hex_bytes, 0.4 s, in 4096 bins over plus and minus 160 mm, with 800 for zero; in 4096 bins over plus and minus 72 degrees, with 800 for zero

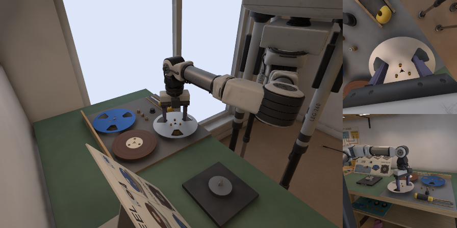R 7 471 685, 0 100 0, 100 0 9, 69. Camera 520, -1 55 84, 100 1 0

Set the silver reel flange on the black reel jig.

5CC8B2641800800800773
